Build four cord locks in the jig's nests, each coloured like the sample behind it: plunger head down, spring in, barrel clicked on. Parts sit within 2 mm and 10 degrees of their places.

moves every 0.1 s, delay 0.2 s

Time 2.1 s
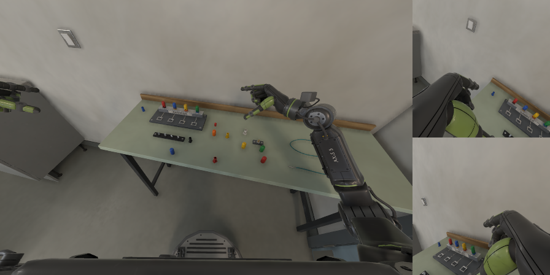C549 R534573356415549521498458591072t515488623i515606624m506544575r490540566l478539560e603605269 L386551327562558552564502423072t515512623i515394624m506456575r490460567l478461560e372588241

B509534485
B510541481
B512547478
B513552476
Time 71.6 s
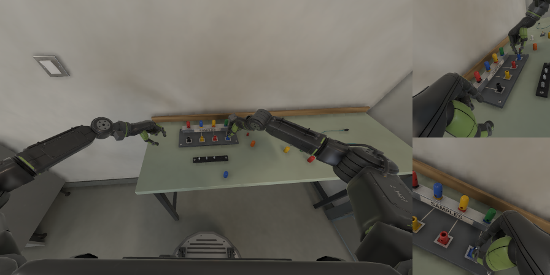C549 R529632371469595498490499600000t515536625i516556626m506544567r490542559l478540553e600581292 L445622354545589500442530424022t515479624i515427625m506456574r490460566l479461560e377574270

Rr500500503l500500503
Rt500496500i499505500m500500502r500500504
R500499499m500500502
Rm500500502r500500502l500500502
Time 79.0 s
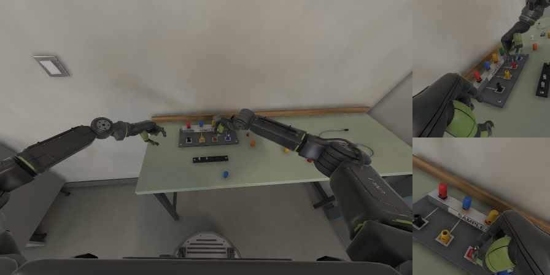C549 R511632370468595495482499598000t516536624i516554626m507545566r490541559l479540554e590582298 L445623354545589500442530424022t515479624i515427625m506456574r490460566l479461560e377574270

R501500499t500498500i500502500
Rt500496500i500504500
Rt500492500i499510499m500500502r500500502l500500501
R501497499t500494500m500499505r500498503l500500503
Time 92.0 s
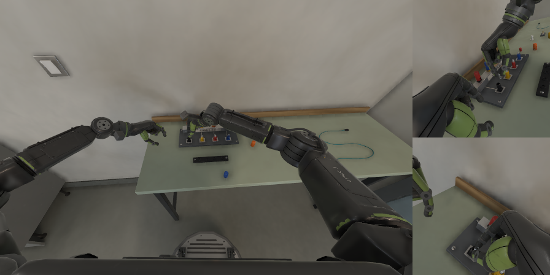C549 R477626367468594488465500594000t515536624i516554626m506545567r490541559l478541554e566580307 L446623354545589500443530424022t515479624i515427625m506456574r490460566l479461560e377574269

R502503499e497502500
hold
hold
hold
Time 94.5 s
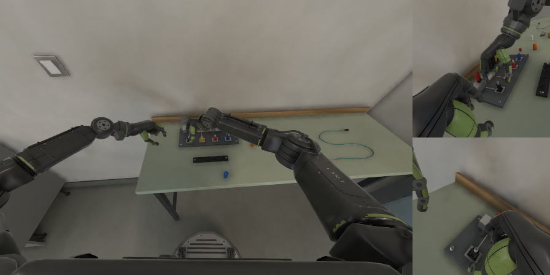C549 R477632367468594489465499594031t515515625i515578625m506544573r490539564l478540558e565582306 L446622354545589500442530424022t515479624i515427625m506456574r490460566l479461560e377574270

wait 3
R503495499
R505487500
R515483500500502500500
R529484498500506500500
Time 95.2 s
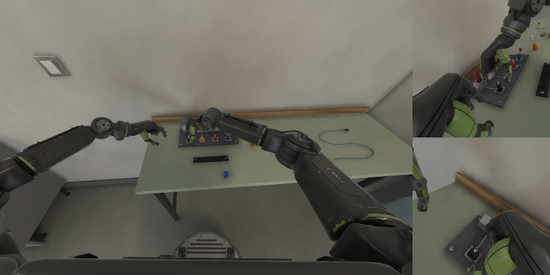C549 R477631367468594489465499594031t515515625i515578625m506544574r490540566l479539559e566581306 L446622354545589500442530424022t515479624i515427625m506456574r490460566l479461560e377574270

R542487496500509501500
R549490494500509501500e541496489
R550494493500509500500e540495487
R545496493499511500500
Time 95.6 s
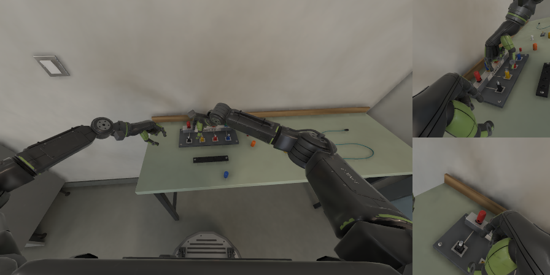C549 R491625367467594492474499597031t515515625i515578625m506544574r490540566l479539559e581580303 L446622354545589500442530424022t515479624i515427625m506456574r490460566l479461560e377574270

R543498493499512500500
R544499493500513500500
R548499493500514500500
R552499492500514500500e531496479
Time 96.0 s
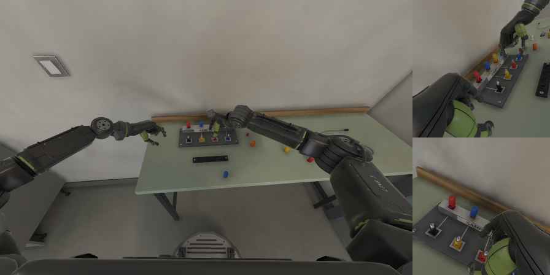C549 R510623364466594498491499600031t515515625i515578625m506544574r490540566l479539559e595580296 L445622354545589500442530424022t515479624i515427625m506456574r490460566l479461560e377574270

R554499492499514500500
R553499492499513500500
R553500492500513500500
R553499492500513500500
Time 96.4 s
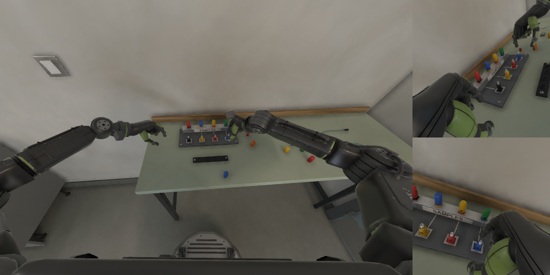C549 R532623362466594505512500599031t515515625i515578625m506544574r490540566l479539559e608578286 L445622354545589500442530424022t515479624i515427625m506456574r490460566l479461560e377574270

R553499492500513500500e523490475
R553499493500514500500
R553500492500514500500
R553499492500513500500
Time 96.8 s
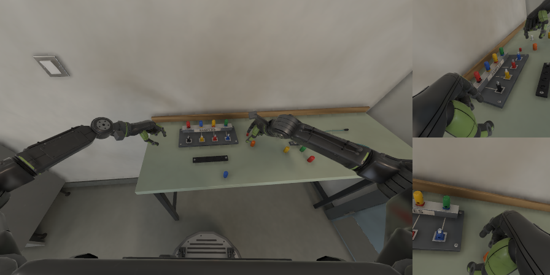C549 R555623359467594512532500595031t515515625i515578625m506544574r490540566l479539559e619574274 L445622354545589500442530424022t515479624i515427625m506456574r490460566l479461560e377574270

R553499492500513500500
R553499492500513500500
R551499492500514500500
R548499493500514500500
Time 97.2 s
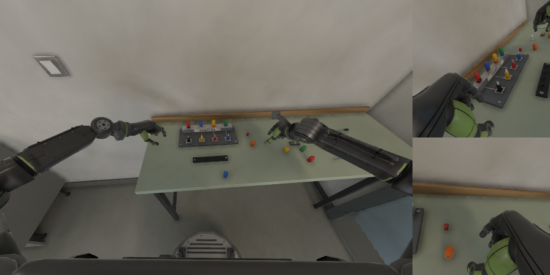C549 R579623357470594518551500586031t515515625i515578625m506544574r490540566l479539559e626570262 L445622354545589500442530424022t515479624i515427625m506456574r490460566l479461560e377574270

R544499493500514500500e506491487
R541501493500513500500e505491489
R542502493500512499500e504493490
R546504493500510499500e504494488
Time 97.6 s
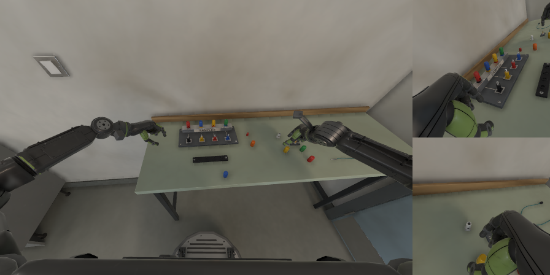C549 R599624354474594524568500574031t515515625i515578625m506544574r490540566l479539559e629566255 L445622354545589500442530424022t515479624i515427625m506456574r490460566l479461560e377574270

R548506493500509500500e503496490
R543508494500510500500e502497493
R529509496500508500500
R513510499
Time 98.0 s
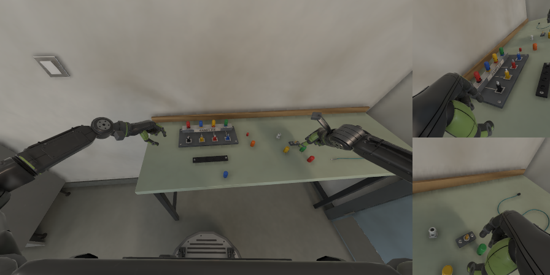C549 R619626352478594527578500563031t515515625i515578625m506544574r490540566l479539559e631564250 L445623354545589500442530424022t515479624i515427625m506456574r490460566l479461560e377574270

R501509501
R498504501
hold
hold
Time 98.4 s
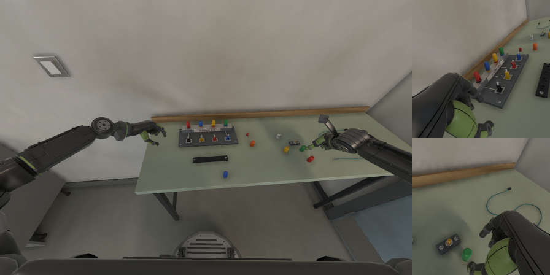C549 R625631352479594528581501558031t515515625i515578625m506544574r490540566l479539559e630565251 L445623354545589500442529424022t515479624i515427625m506456574r490460566l479461560e377574270

hold
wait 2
R498498499
hold
hold
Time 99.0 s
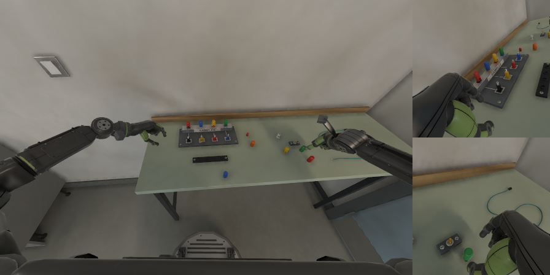C549 R624631352479594528581500558031t515515625i515578625m506544574r490540566l479539559e630565251 L445623354545589500442529424022t515479624i515427625m506456574r490460566l479461560e377574270

hold
R498504500t500505500i500495500
R497509501
R496514502t500505500i500495500
R496515503500501499500t500505500i500496500
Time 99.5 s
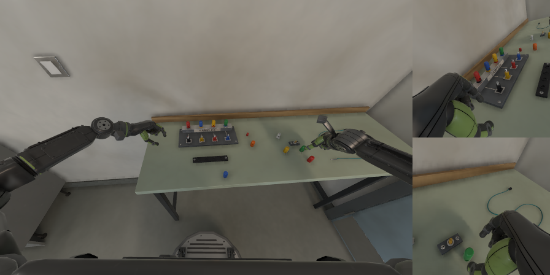C549 R624632352479594528581500558028t515517625i515576625m506544574r490540566l479539559e630566252 L445623354545589500442530424022t515479624i515427625m506456574r490460566l479461560e377574270

R496512502t500504500i500496500
R497507501t500505500i500496500
R499503500t500505500i500496500
Rt500505500i500496500
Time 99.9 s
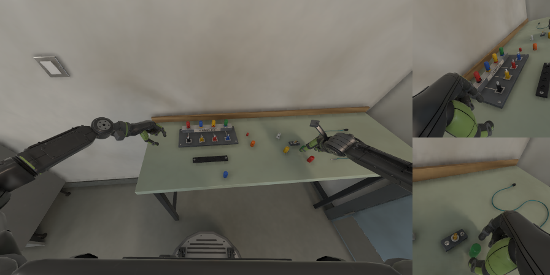C549 R622638354480594528582500558020t515523625i515571625m506544574r490540566l479539559e629569254 L445623354545589500442529424022t515479624i515427625m506456574r490460566l479461560e377574270

R500499499t500505500i500496500
Rt500505500i500495500
Rt500505500i500495500
Rt500505500i500495500
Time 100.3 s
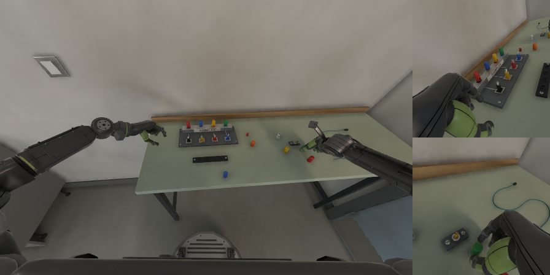C549 R622639354480594528582500558011t515529625i516566625m506544574r490540566l479539559e629570255 L445623354545589500442530424022t515479624i515427625m506456574r490460566l479461560e377574270

Rt500501500i500499500
Rt500505498i500495498m500500499r500500499l500500499
Rt501508497i501492497m500500497r500500497l500500497
Ri501493498
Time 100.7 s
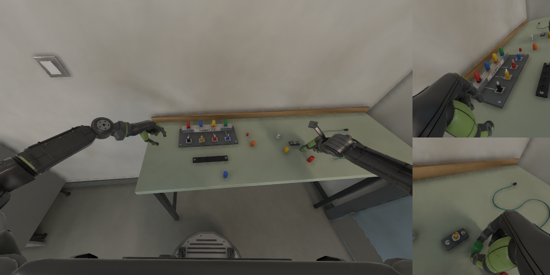C549 R622639354480594528582500558008t515531625i515564626m506544574r490540566l479539559e629570255 L445623354545589500442530424022t515479624i515427625m506456574r490460566l479461560e377574270

R499497499t500508498i501493499m500500497r500500497l501500497
R499491499m500500497r500500497
R497482500500499500500m500500497r500500497l500501498
R486474502500496500500
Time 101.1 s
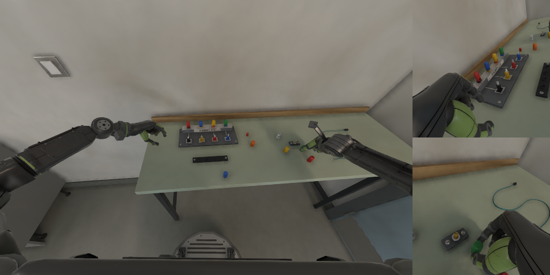C549 R622638354480594528582500558006t515533624i515563626m506544570r490540562l479539556e629569254 L445623354545589500442529424022t515479624i515427625m506456574r490460566l479461560e377574270

R473469504500493500500m500500497r500501498l500501498
R463467506500491500500
R457468508500490500500
R453475508500489500500m500501498r499501499l500501499
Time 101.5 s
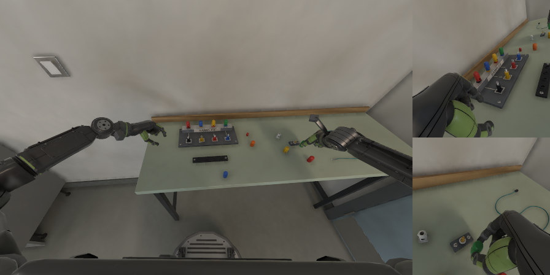C549 R614627355478594527577500563006t515533624i515563626m506544567r490540559l479541554e629567255 L445623354545589500442530424022t515479624i515427625m506456574r490460566l479461560e376574270

R450483508500489500500e493501520
R448490509500488501500e491505522
R447495510500486501500e488510524
R447499509500487500500e486510526
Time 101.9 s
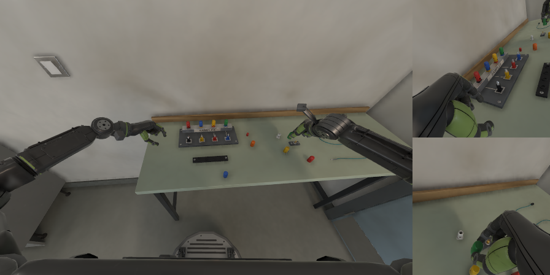C549 R594618359475594523566499575007t515533624i515563626m506545565r490541558l478542552e626568263 L445623354545589500442530424022t515479624i515427625m506456574r490460566l479461560e377574270

R446499510501488500500e483510528
R446499510501488500500e481511528
R447499509500488500500e479508529
R449500509500488500500
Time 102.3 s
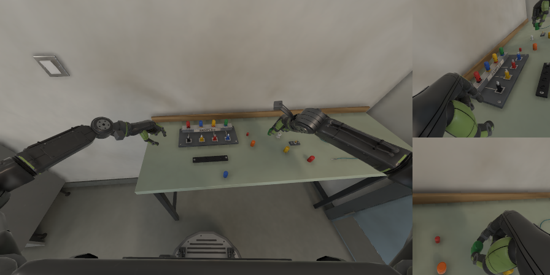C549 R570617363470594518550499587007t515533624i515563626m506545564r490542558l478542552e619572274 L445622354545589500442530424022t515479624i515427625m506456574r490460566l479461560e377574270

R450500509500487500500
R449502509500488500500
R449504509500491501500
R453506508501492501500e472506523
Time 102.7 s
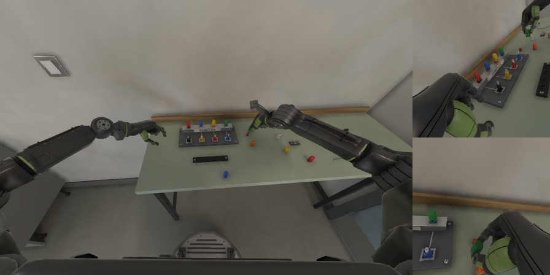C549 R548618367468594511533500595007t515533624i515563626m506545564r490542558l478542552e609576286 L445622354545589500442530424022t515479624i515427625m506456574r490460566l479461560e377574270

R462508506501492500500
R478510503501495500500
R493512500
R500507499
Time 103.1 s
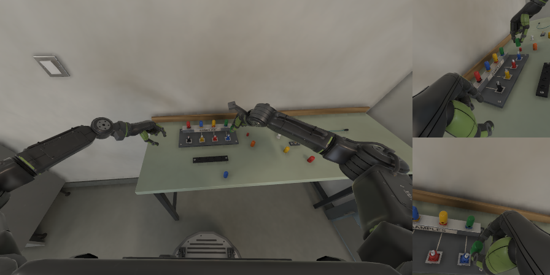C549 R529621371467594508521499598007t515533624i515563626m506545564r490542558l478542552e600579293 L445623354545589500442530424022t515479624i515427625m506456574r490460566l479461560e377574270

R501501499500500500500
hold
R501499499
hold
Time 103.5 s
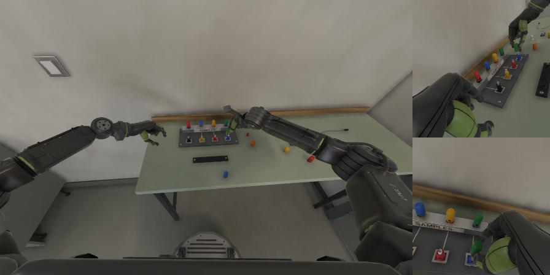C549 R528624371467594508520499598007t515533624i515563626m506545564r490542558l478542552e599580293 L445623354545589500442530424022t515479624i515427625m506456574r490460566l479461560e377574270

hold
R502499499
R502499498t501507498i501492497r500501499
R502499498
hold
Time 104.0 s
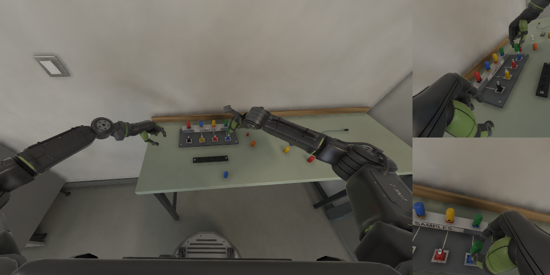C549 R528624371467594508521499598007t515532624i515563626m506545564r490542558l478542552e599580293 L445623354545589500442530424022t515479624i515427625m506456574r490460566l479461560e377574270

hold
hold
R501501499501499501500
R501504498501498501500
R502505498501498501500
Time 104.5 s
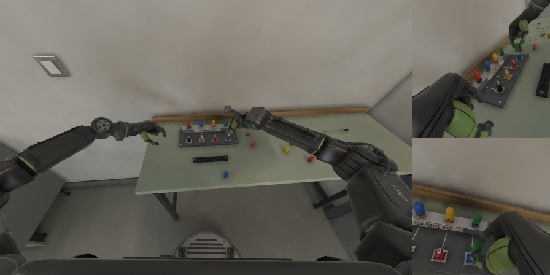C549 R529625371467594508520499598007t515532624i515562625m506545564r490542557l478542552e599580293 L445623354545589500442530424022t515479624i515427625m506456574r490460566l479461560e377574270

R502506499
R501507499500499500500
R500507499
R500506499
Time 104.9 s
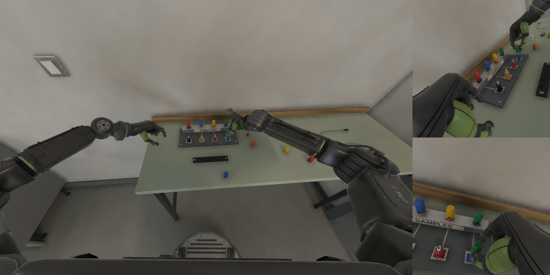C549 R529627371465593508518498598007t515532624i515562625m506545564r490542557l478542552e600581292 L445623354545589500442530424022t515479624i515427625m506456574r490460566l479461560e377574270

R501505499
hold
hold
hold
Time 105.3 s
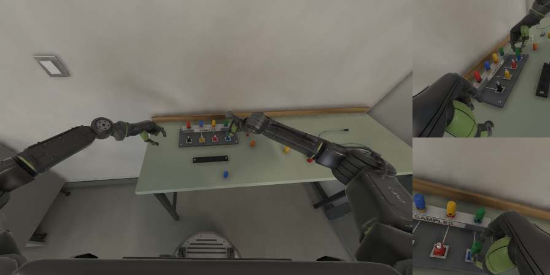C549 R529630371465594507518499598007t515532624i515562625m506545564r490542557l478542552e600582291 L445623354545589500442530424022t515479624i515427625m506456574r490460566l479461560e377574270

R500500499t500504499i500496499
Rt501500500i500499500
Rt500498500i500502500
Rt500496500i500504500
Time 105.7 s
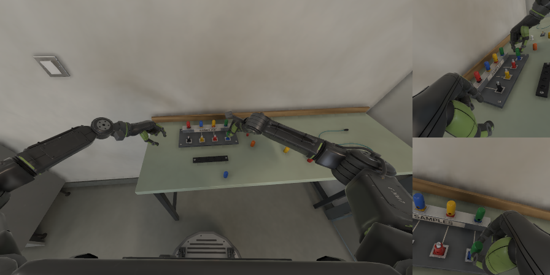C549 R529630371465594508518499598007t515532624i515562625m506545564r490542557l478542552e599583291 L445623354545589500442530424022t515479624i515427625m506456574r490460566l479461560e377574270

R501494499t500489500i500511500m500500502r500500502l500500502
R501488498t500485500i500514500m500499505r500500503l500498503
R500483496t500489500m500499506r500500504l500499502
R499483493m500500506r500500503l501498503
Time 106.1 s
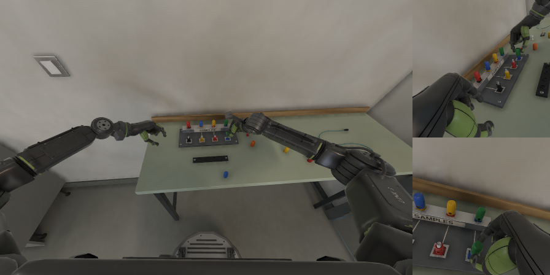C549 R529629371465594508517499598019t515524625i515571625m506545566r490542559l478542553e600582291 L445623354545589500442530424022t515479624i515427625m506456574r490460566l479461560e377574270

R498487488m500500505l501499503
R498493483r500500502l501499504
R498498482r500500502l500500502e506499496
R498501484l500500502e505499497
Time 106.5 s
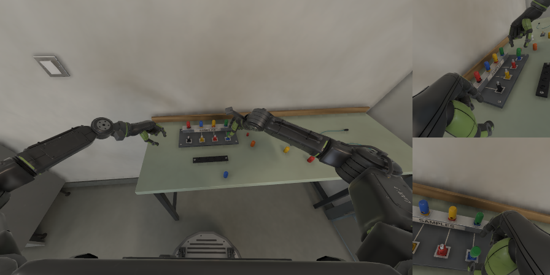C549 R528623367466594508518498598031t515515625i515578625m506544573r490542562l479539557e602580290 L445623354545589500442530424022t515479624i515427625m506456574r490460566l479461560e377574270

R499501490r500499501
Rr500499501
hold
Rr500499501
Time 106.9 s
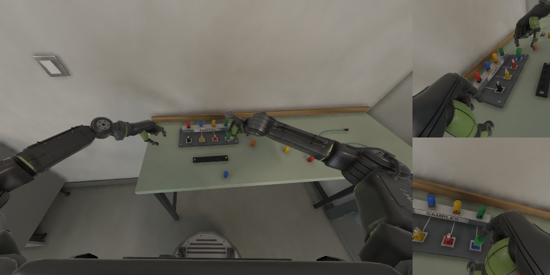C549 R527623362466594508518498598031t515515625i515578625m506544574r490541564l478539560e603580290 L445622354545589500442530424022t515479624i515427625m506456574r490460566l479461560e377574270

hold
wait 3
R501500496
R501501494
R501503495
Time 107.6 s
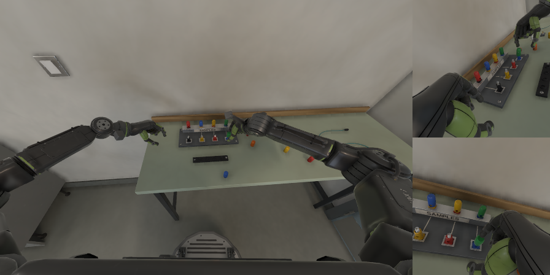C549 R527623362466594508517499598031t515515625i515578625m506544574r490540566l478539560e603580289 L445622354545589500442530424022t515479624i515427625m506456574r490460566l479461560e377574270

R501504497
R501504500
R501502502
R501501502
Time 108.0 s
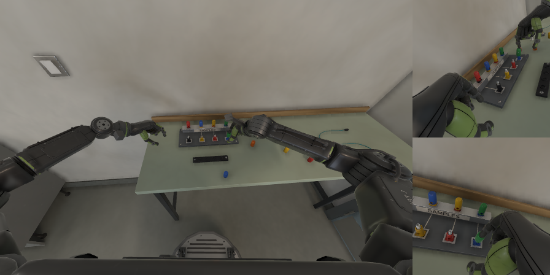C549 R527625360465594508517498598031t515515625i515578625m506544574r490540566l478539560e604581289 L445622354545589500442530424022t515479624i515427625m506456574r490460566l479461560e377574270

R501501503
Ri499501501
hold
hold
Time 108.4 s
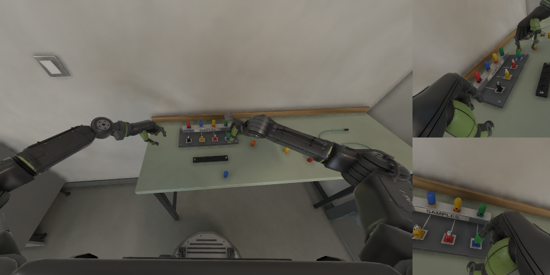C549 R527625362466594508518498598031t515515625i515578625m506544574r490540566l478539560e603581289 L445622354545589500442530424022t515479624i515427625m506456574r490460566l479461560e377574270

Ri500501500
R500502498
R500504498
R499507498
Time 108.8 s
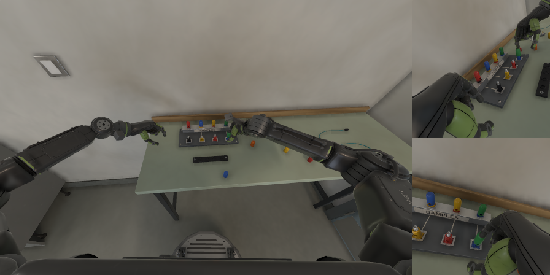C549 R527625362466594508518498598031t515515625i515578626m506544574r490540566l478539560e603581289 L445622354545589500442530424022t515479624i515427625m506456574r490460566l479461560e377574270

R499508498
R500508498
R501509498
R501511498
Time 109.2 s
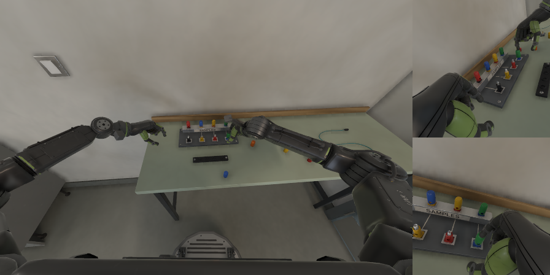C549 R527627362465593509517497598031t515515625i515578625m506544574r490540566l478539560e603582289 L445622354545589501442530424022t515479624i515427625m506456574r490460566l479461560e377574270

R501513497
R501515497
R501515497
R501515497
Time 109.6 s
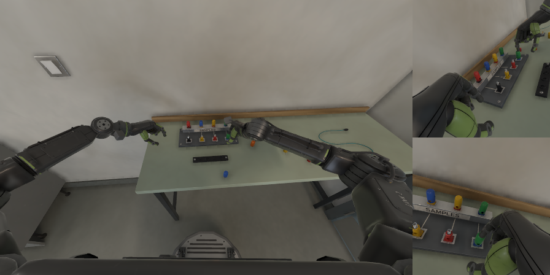C549 R527629363465593510518496598031t515515625i515578625m506544574r490540566l478539560e603583289 L445622355545589501442530424022t515479624i515427625m506456574r490460566l479461560e377574271

hold
Ri499503501
hold
hold
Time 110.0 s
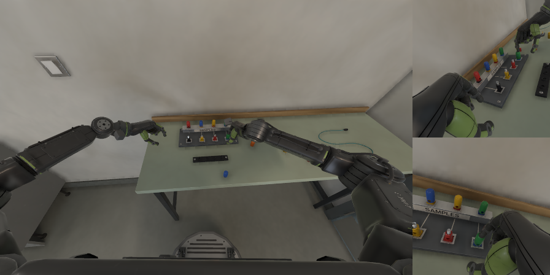C549 R527629363465593511518495598030t515515625i515577625m506544574r490540566l478539560e603584289 L445622355545589501442530424022t515479624i515427625m506456574r490460566l479461560e377574271

R501511497
R500506498
R500502499i499504501
R501496500i499503500
R504490499i499504500
R510484499i499502500
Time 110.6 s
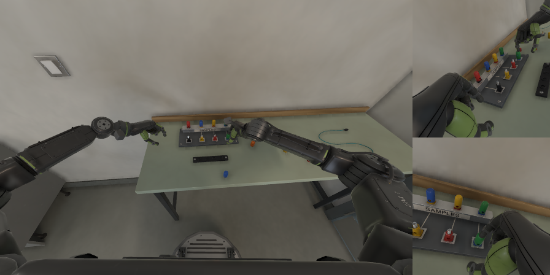C549 R527628362466593509518497598031t515515625i515578626m506544574r490540566l478539560e603583289 L445622355545589500442530424022t515479624i515427625m506456574r490460566l479461560e377574271

R525484495500503500500i501498500e516487491
R541488492500507500500e524487482
R550493491499508500500e528488475
R552496491499507500500e527489473
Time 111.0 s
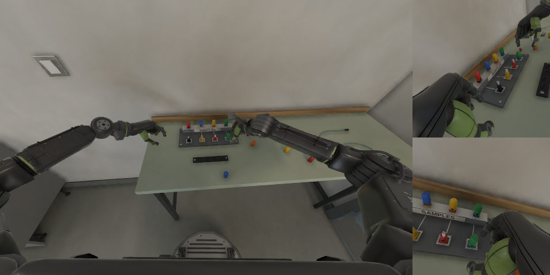C549 R535623361466594509521498598032t515515625i515580626m506544574r490540566l478539560e610578284 L445622354545589500442530424022t515479624i515427625m506456574r490460566l479461560e377574270

R552497491500508500500e525489472
R552498491500510500500e522489472
R552498491500510500500
R552500490499509500500
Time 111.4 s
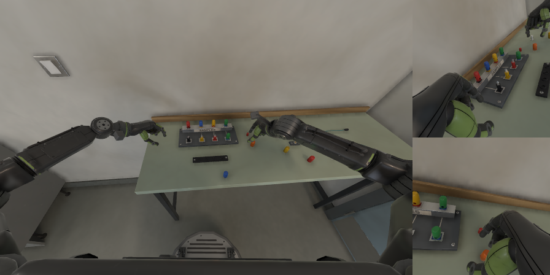C549 R557622358467594513533499594031t515515625i515579626m506544574r490540566l478539560e620573272 L445622354545589500442530424022t515479624i515427625m506456574r490460566l479461560e377574270

R551501490499509500500
R551501491500509500500
R551504491500508500500
R550507490500507499500
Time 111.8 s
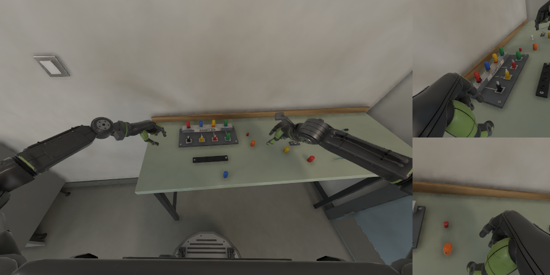C549 R579622354469594516546500589031t515515625i515579626m506544574r490540566l478539560e627568260 L445622354545589500442530424022t515479624i515427625m506456574r490460566l479461560e377574270

R545509491500507499500
R537510493500507500500
R520511497
R505511500
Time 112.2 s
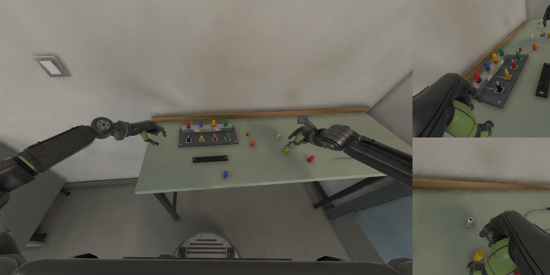C549 R600626351472594520556499583031t515515625i515579626m506544574r490540566l478539560e630565251 L445622354545589500442530424022t515479624i515427625m506456574r490460566l479461560e377574270

R498506501
hold
hold
R500499498
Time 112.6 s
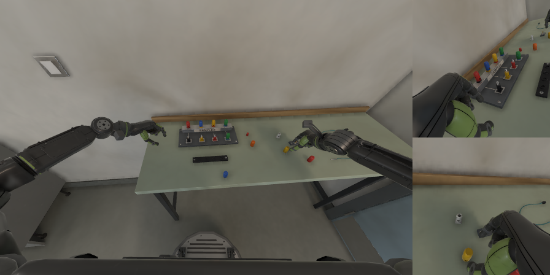C549 R603630351472594520557500582031t515515625i515579626m506544574r490540566l478539560e630566252 L445622354545589500442529424022t515479624i515427625m506456574r490460566l479461560e377574270

R500500498t500505500i500495500
R498504499
R496510500499500499500t500505500i500494500
R495514501t500504500i500494500
